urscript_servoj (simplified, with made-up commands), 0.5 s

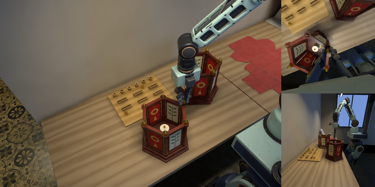R joints 17 26 56 125 -31 45 -111, 359 192 254, 0 0 -100, -18 -98 0, 17. Torso joints 432. Base. Camera -110 579 984, 61 -25 -75, -48 -87 -10
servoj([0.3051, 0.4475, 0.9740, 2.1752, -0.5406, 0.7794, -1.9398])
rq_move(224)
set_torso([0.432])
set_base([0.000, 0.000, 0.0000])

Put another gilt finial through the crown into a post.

servoj([0.2812, 0.4688, 0.9467, 2.1821, -0.5701, 0.7565, -1.9161])
rq_move(255)
